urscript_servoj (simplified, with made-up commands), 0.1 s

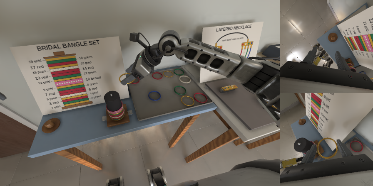R joints 68 42 -67 109 -97 58 -8, 473 -30 165, 26 66 -71, 93 -36 0, 67. L joints 127 78 -112 115 -77 100 -98, 357 354 227, 0 0 -100, 70 -71 0, 60. Torso joints 381. Base. Head -11 48. Camera 117 -16 452, 65 -13 -75, -20 -98 0
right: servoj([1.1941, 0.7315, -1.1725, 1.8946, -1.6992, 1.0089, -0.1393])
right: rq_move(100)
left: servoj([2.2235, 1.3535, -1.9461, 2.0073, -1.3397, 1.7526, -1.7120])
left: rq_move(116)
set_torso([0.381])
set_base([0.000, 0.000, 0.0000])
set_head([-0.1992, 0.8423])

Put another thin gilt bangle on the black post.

right: servoj([1.2095, 0.6780, -1.1819, 1.9690, -1.6923, 1.0388, -0.1196])
right: rq_move(111)
set_base([0.000, 0.000, 0.0003])
